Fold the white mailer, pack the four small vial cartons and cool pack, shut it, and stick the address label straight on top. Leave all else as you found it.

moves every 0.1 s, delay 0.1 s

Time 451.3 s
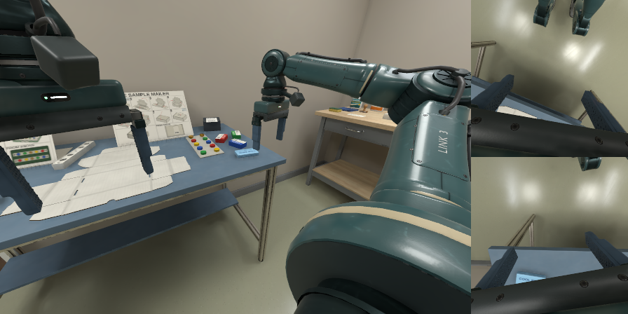C527 R527547366500600501426500433110e584509319 L453534293500600500426500433110e415491230 E457527

hold
R500499500 L500499500
R500495500e500495500 L500495500e500495500
R500490500e500490500 L500490500e500490500
R500485500e500485500 L500486500e500485500
R500481500e500481500 L500482500e500482500
R500477500e499478500 L500477500e501479500
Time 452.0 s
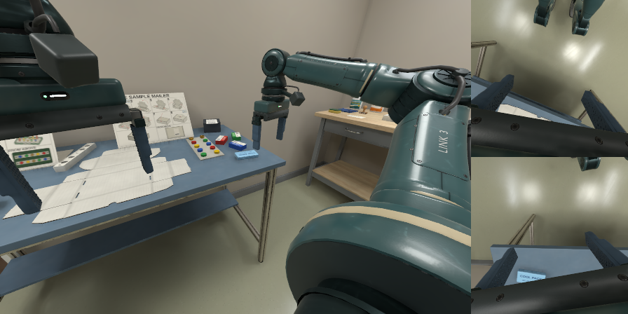C527 R527547366500600501426500432110e584508319 L453533293500600500426500433110e415490230 E457527

R500475500e499477500 L500475500e501478500
R500476500e499477500 L500476500e501478500
R500478500e500478500 L500477500e500479500
R500479500e500479500 L500478500e500479500
R500479500e500479500 L500479500e500479500
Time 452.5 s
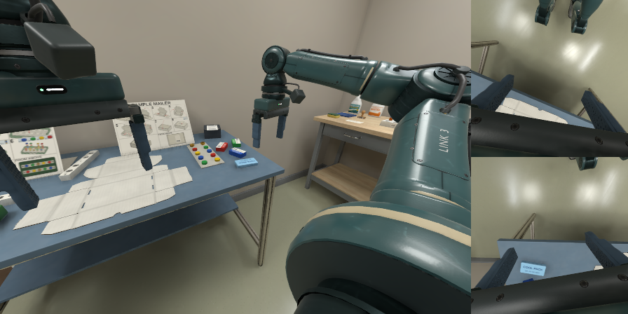C527 R527545366500600501426500432110e584507319 L453532293500600500426500433110e415490230 E457527

R500481500e500480500 L500481500e500479500
R500480500e500479500 L500480500e500479500
R500479500e500479500 L500479500e500480500
R500479500e500480500 L500480500e500480500
R500481500e500481500 L500481500e500480500
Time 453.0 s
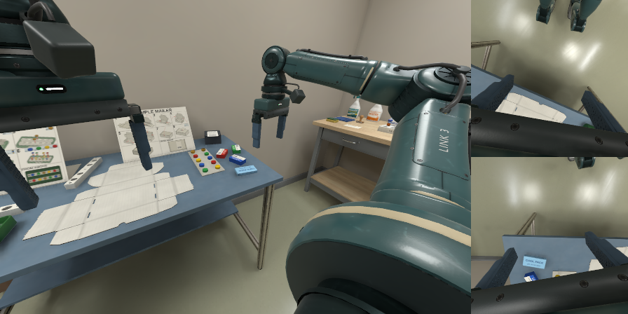C527 R527545366500600501426500432110e584507319 L453532293500600500426500433110e415490230 E457527

R500480500e500480500 L500480500e500480500
R500480500e500480500 L500480500e500480500
R500479500e500480500 L500480500e500480500
R500481500e500480500 L500481500e500480500
R500482500e500481500 L500481500e500481500
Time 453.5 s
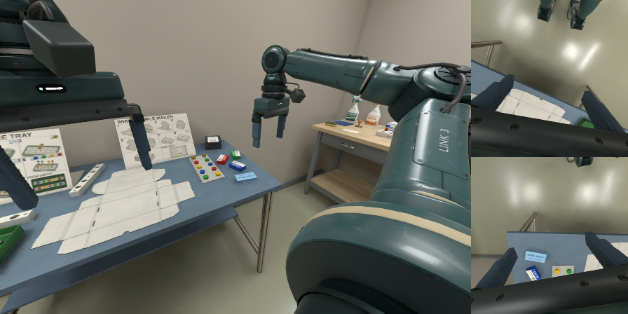C527 R527545366500600501426500432110e584507319 L453532293500600500426500433110e415490230 E457527

R500481500e500481500 L500481500e500481500
R500480500e500481500 L500481500e500481500
R500482500e500481500 L500482500e500481500
R500481500e500481500 L500481500e500481500
R500481500e500481500 L500480500e500481500
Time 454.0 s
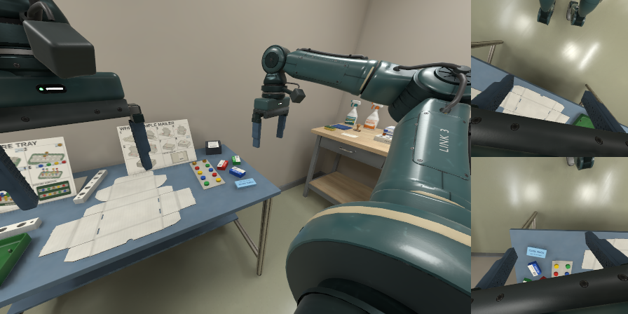C527 R527545366500600501426500432110e584507319 L453532293500600500426500433110e415490230 E457527

R500481500e500481500 L500481500e500481500
R500483500e501482500 L500483500e499481500
R500486500e502483501 L500486500e498481501
R500491500e502488501 L500491500e498487500
Le499494500
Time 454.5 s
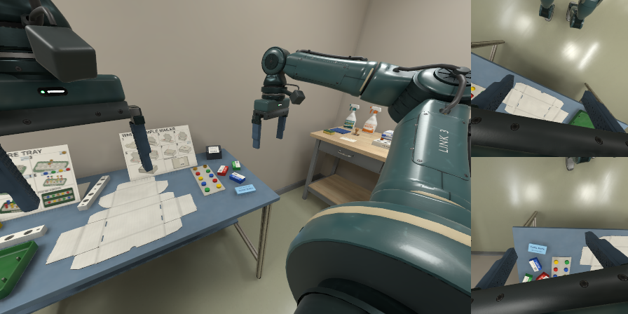C527 R527547366500600501426500433110e584509320 L453534293500600500426500433110e415491230 E457527

hold
hold
hold
hold
R500499500 L500499500 B504501498
B514504493
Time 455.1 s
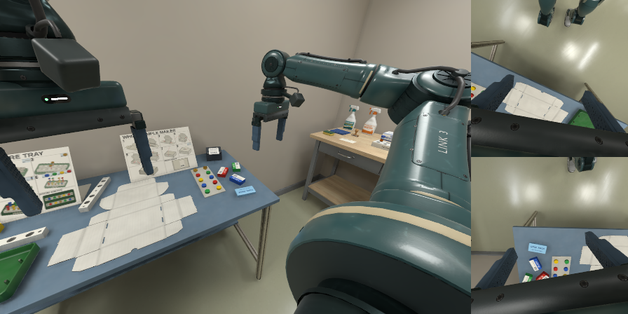C527 R527547366499600501426500433110e584509320 L453534293500600500426500433110e414491231 E457527

B526508487
B537512481
B546514476
B553516472
B558517470
